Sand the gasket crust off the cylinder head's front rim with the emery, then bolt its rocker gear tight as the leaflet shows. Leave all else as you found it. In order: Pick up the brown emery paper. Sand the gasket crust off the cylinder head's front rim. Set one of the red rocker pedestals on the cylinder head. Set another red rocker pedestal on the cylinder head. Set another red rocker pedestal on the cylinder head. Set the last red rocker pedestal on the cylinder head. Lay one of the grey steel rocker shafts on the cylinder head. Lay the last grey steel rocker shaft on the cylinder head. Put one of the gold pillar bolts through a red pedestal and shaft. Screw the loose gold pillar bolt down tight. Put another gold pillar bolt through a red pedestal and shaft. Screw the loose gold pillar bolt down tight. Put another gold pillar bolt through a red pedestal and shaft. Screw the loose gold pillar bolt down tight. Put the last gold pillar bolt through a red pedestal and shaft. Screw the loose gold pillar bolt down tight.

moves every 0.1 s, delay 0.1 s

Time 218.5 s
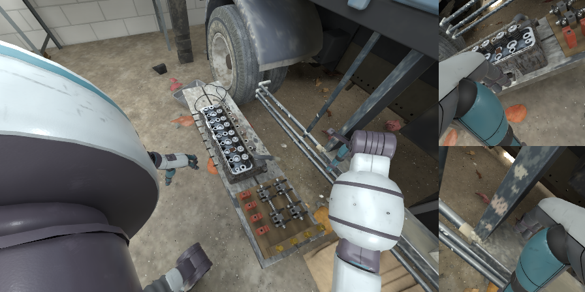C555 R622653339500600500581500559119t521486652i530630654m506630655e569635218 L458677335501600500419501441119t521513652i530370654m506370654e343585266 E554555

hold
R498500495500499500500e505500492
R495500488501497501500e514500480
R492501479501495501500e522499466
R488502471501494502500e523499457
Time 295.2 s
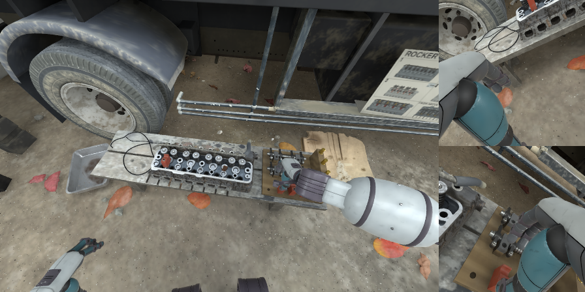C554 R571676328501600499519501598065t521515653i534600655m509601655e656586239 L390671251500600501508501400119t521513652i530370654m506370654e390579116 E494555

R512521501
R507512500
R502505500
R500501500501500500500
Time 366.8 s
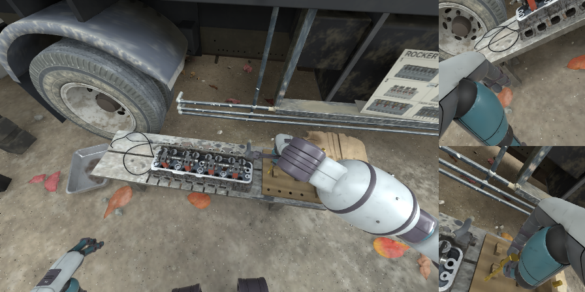C554 R550638333502600504533495594000t520544652i524573654m509556578e639608245 L390671251500600501508501400119t521513652i530370654m506370654e390579116 E494555

R446500510500490501500e460524529
R446500510500491501500e460521528
R447500510500491501500e460517528
R446500510500491501500e459515527
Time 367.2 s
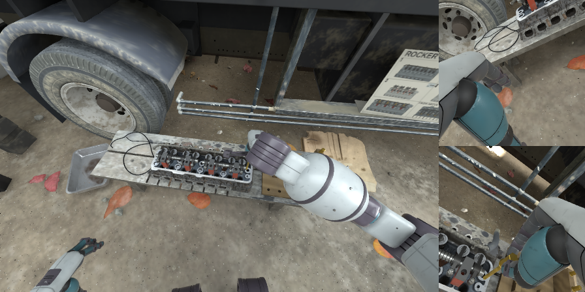C554 R527638338502600504520495598000t523544653i524573654m509556578e622619258 L390671251500600501508501400119t521513652i530370654m506370654e390579116 E494555

R446500510500491501500e459513526
R446500510501491500500e459510525
R446500511501491500500e460508524
R446500511500491501500e460506523
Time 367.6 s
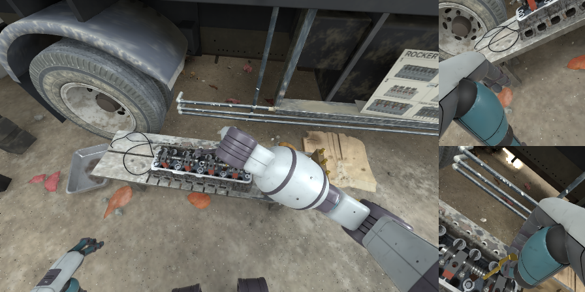C554 R505638343502600505507495600000t524544653i524573654m509556578e605625270 L390672251500600501508501400119t521513652i530370654m506370654e390579116 E494555

R447500510500491501500e461505522
R447500510500491501500t506536483e461503521
R447500510500491501500e461501520
R446499511500491501500e461499519
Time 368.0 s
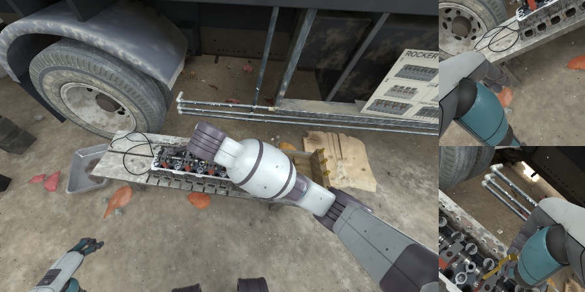C554 R482638347501600505494495600000t524544652i524573654m509556578e587627281 L390671251500600501508501400119t521513652i530370654m506370654e390579116 E494555

R446500510500491501500e461497518
R446500510500491501500e461496517
R447501510500491501500e462495516
R447500510501491501500e462494514
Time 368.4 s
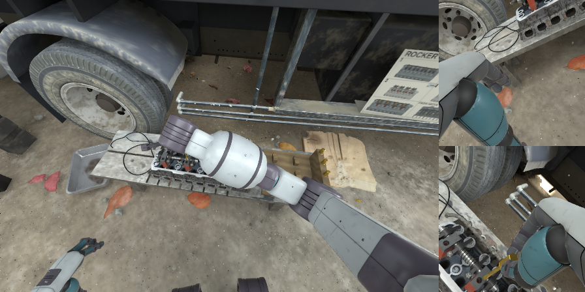C554 R459639352500600504481496598000t523544652i524573654m509556578e570625289 L390672251500600501508501400119t521513652i530370654m506370654e390579116 E494555

R448500510501491501500e463492513
R453501507500493501500e466493510
R460503504500495502500e470495506
R471503502t505536484
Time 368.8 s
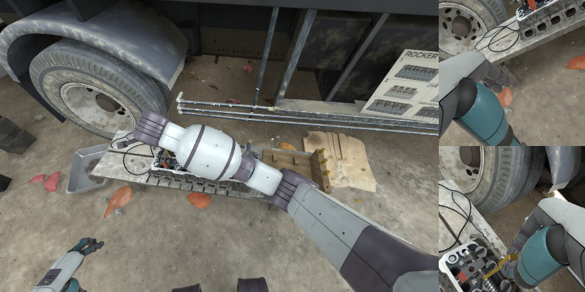C554 R439639356500600504470496595000t523544652i524573654m509556578e554622296 L390672251500600501508501400119t521513652i530370654m506370654e390579116 E494555

R480502500
R490502499
hold
R500500500500500500500
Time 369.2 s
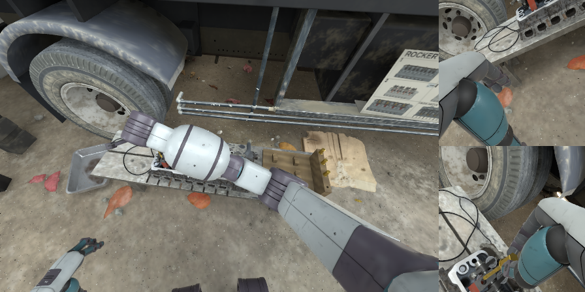C554 R431640356499600505469495595000t523544652i524573654m509556578e546621296 L390672251500600501508501400119t521513652i530370654m506370654e390579116 E494555

hold
hold
hold
R502500499
R504501498
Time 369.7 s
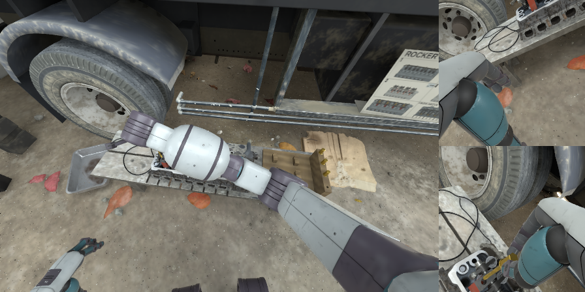C554 R431640356499600505469495595000t523544652i524573654m509556578e546621296 L390672251500600501508501400119t521513652i530370654m506370654e390579116 E494555

R503503499
R502505500
R500506500
R500506500
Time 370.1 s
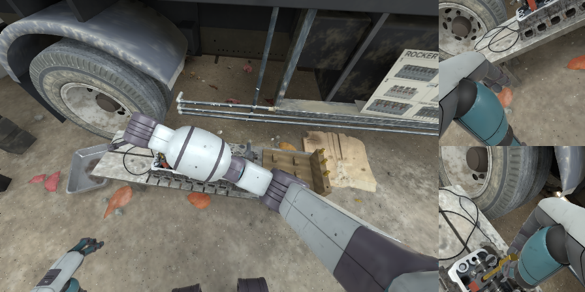C554 R432641356499600505469495595000t523544652i524573654m509556578e547622295 L390672251500600501508501400119t521513652i530370654m506370654e390579116 E494555

R500505500
R501505500
R500505500
R500506500
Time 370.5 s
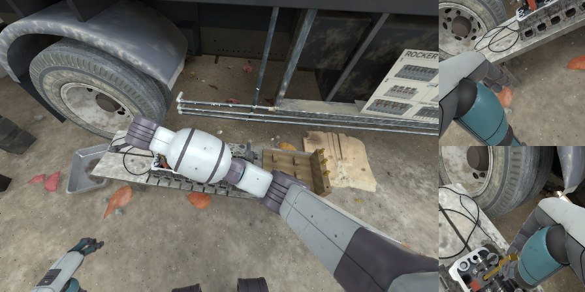C554 R432644356499600505469495595000t523544652i524573654m509556578e547623294 L390672251500600501508501400119t521513652i530370654m506370654e390579116 E494555

R500506500
R500506500
hold
hold
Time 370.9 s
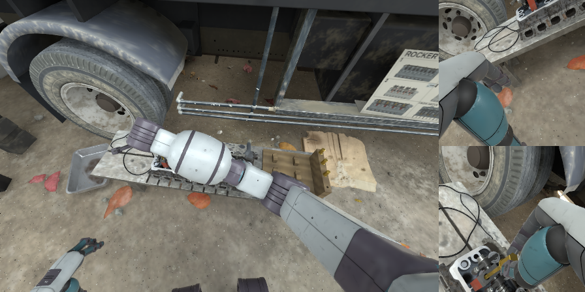C554 R432646356499600505469495595000t523544652i524573654m509556578e548624294 L390672251500600501508501400119t521513652i530370654m506370654e390579116 E494555

hold
R500506499e501500501
R499514499500500499500e501501499
R499521499e501504496
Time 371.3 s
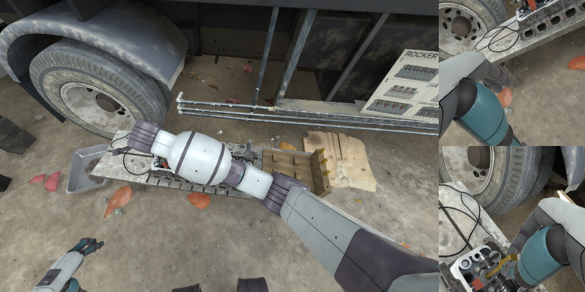C554 R432648355499600505469495595000t523544652i524573654m509556578e548624294 L390672251500600501508501400119t521513652i530370654m506370654e390579116 E494555

R499524500e501505493
R500526500t504536484e502506493
R501524500499500500500e502504494
R500518500497500500500
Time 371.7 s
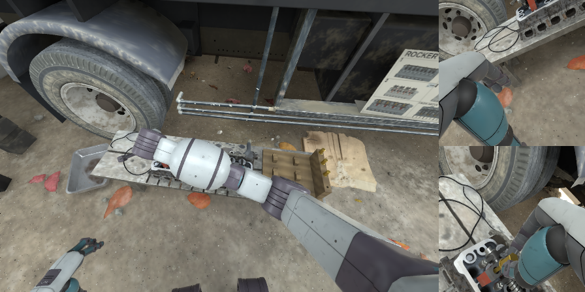C554 R432658355500600504469496595000t522544652i524573654m509556578e548625291 L390672251500600501508501400119t521513652i530370654m506370654e390579116 E494555

R500512501496500500500
R500509501
R501507500
R500504499
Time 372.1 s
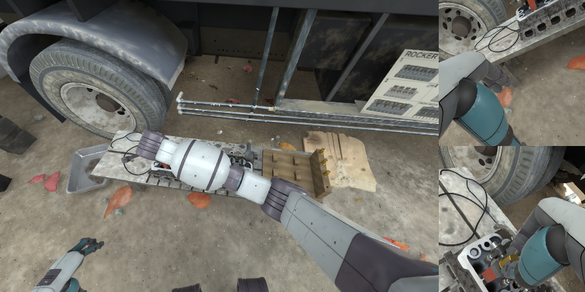C554 R432664356500600500469500595000t522544652i524573654m509556578e548626290 L390672251500600501508501400119t521513652i530370654m506370654e390579116 E494555

R500501499
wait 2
Rt501504499i501497499m500500501
Rt500496500i501504500m500500503
Rt498496500i502504500m500500504
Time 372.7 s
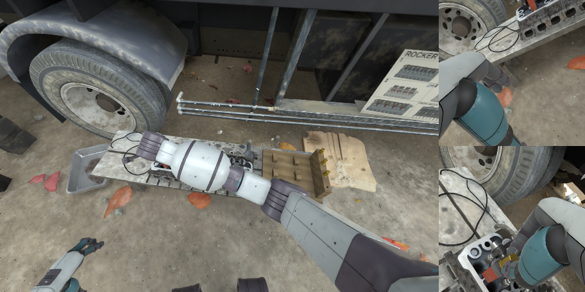C554 R432664356500600501469499595002t522543653i524574654m509556579e548627290 L390672251500600501508501400119t521513652i530370654m506370654e390579116 E494555

Rt494498500i506501500
Rt489502500i510497500m500500503
Rt487506500i511494500
Rt491508500i507493500m500500502
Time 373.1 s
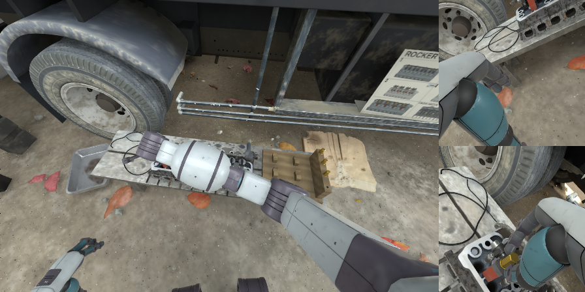C554 R432664355500600500469500595004t514542653i532576654m509556583e548627290 L390672251500600501508501400119t521513652i530370654m506370654e390579116 E494555

Rt499508500i502492499m500500502
Rt506509499i497491498
Rt509509498i495490497
Rt509506499i495494498
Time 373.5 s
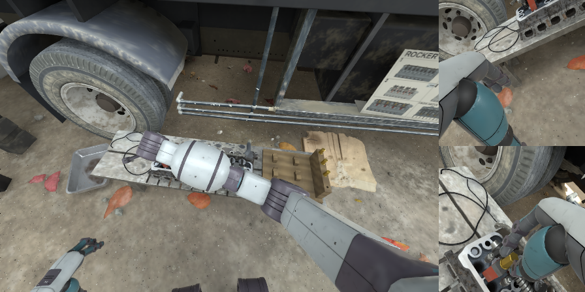C554 R432664355500600500469500595000t509549653i536568654m509556585e548627290 L390672251500600501508501400119t521513652i530370654m506370654e390579116 E494555

Rm500500501
Rt509505499i496495498
Rt510506498i496494497
Rt510506498i495494497
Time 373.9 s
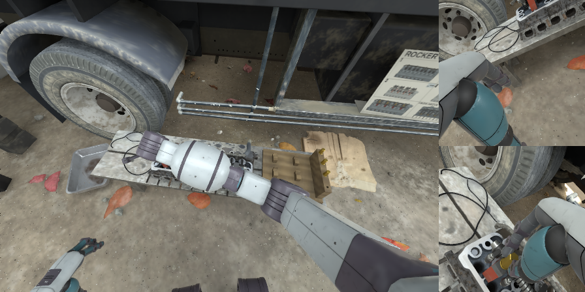C554 R432664355500600500469500595000t512547653i533570655m509556586e548627290 L390672251500600501508501400119t521513652i530370654m506370654e390579116 E494555

Rt511507498i495493497
Rt510508497i495492497
Rt510509497
Rt509510497
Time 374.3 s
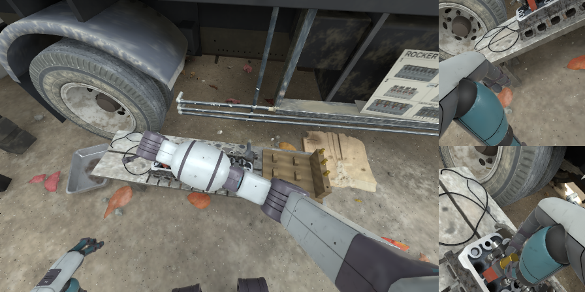C554 R432664356500600500469500595001t518544653i526574655m509556586e548627290 L390672251500600501508501400119t521513652i530370654m506370654e390579116 E494555

Rt504500499i499500499
Rt502497499i499503499
Rt501496499i499503499m500500501
Rt496497500i503501500
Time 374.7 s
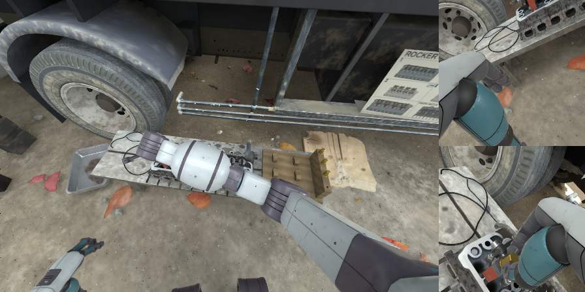C554 R432664355500600500469500595004t522542652i524577654m509556586e548627290 L390672251500600501508501400119t521513652i530370654m506370654e390579116 E494555

Rt491501500i509498500
Rt487506500i513494500
Rt488508500i511492500
Rt495508500i505492499
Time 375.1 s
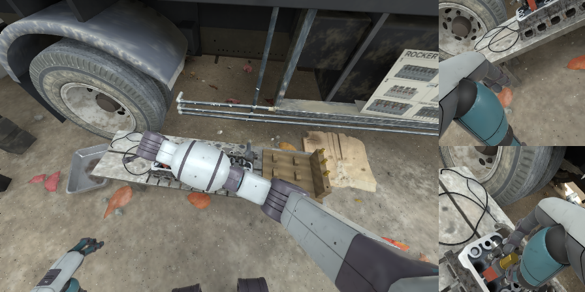C554 R432664355500600500469500595002t512543653i534574654m509556587e548627290 L390672251500600501508501400119t521513652i530370654m506370654e390579116 E494555

Rt502509499i498492498
Rt508510499i495491498
Rt509506500
Rt509505500i496494499
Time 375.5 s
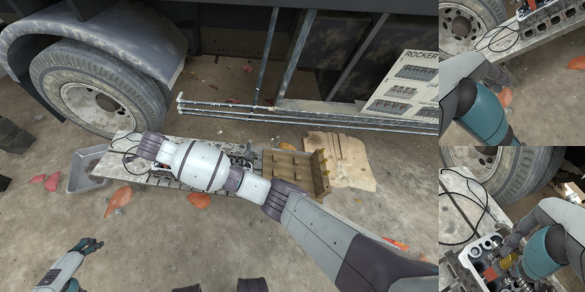C554 R432664355500600500469500595000t509549653i535568654m509556587e548627290 L390672251500600501508501400119t521513652i530370654m506370654e390579116 E494555

Rt509505499i496495498
Rt510505498i496494497
Rt510506498i495494497
Rt511507497i495493496
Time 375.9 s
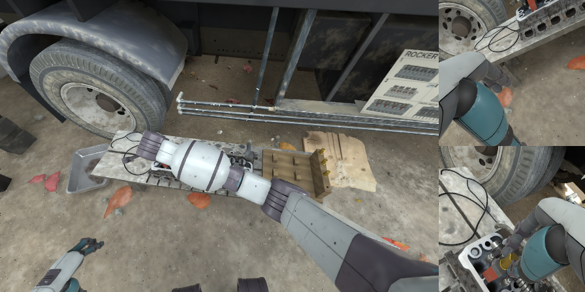C554 R432664356500600500469500595000t512547653i532571655m509556587e548627290 L390672251500600501508501400119t521513652i530370654m506370654e390579116 E494555

Rt511508497i495493496
Rt511509497i496491497
hold
Rt505500500i499499500
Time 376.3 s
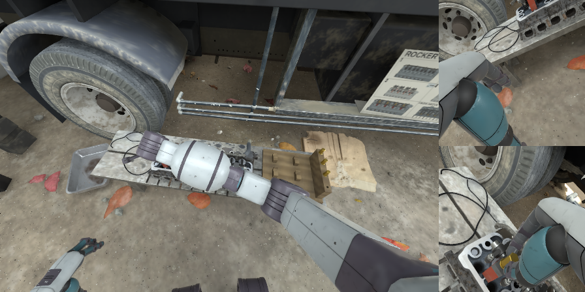C554 R432664355500600500469500595001t519544653i525575655m509556587e548627290 L390672251500600501508501400119t521513652i530370654m506370654e390579116 E494555

Rt503498499i500501499
Rt502496499i500503499
Rt498497499i501502499
R500500500t492499500i506500500
